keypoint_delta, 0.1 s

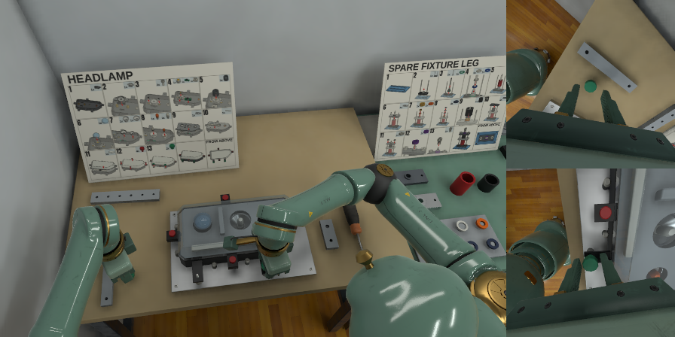R 64 835 315, -1 100 0, -32 0 95, 35. L -261 838 301, -1 100 -1, -54 0 84, 40. Base. Camera 902, 3 82 57, 100 -4 0

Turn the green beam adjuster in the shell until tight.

R501500499521500515478500488 L500500500 B500500500
